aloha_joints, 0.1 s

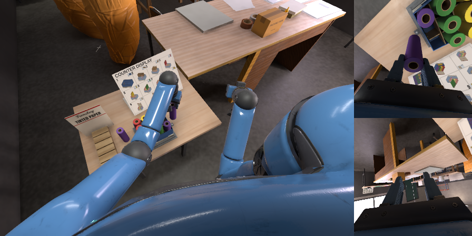R joints 32 -3 133 0 -77 0, 475 -458 1189, 69 -42 -60, 52 85 0, 47. L joints -39 39 66 0 -97 4, 556 -164 1081, 12 -9 -99, 57 82 -1, 39. Torso joints 845. Base. Camera 93 -23 1755, 48 -17 -86, -34 -94 0
[-0.674, 0.687, 1.156, -0.005, -1.688, 0.066, 0.42, 0.553, -0.049, 2.328, 0.006, -1.349, -0.001, 0.50, 0.845, 0.000, 0.000, 0.000]

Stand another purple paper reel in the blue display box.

[-0.615, 0.658, 1.276, 0.005, -1.786, 0.006, 0.00, 0.554, -0.050, 2.330, 0.006, -1.349, -0.001, 0.50, 0.845, 0.000, 0.000, 0.000]
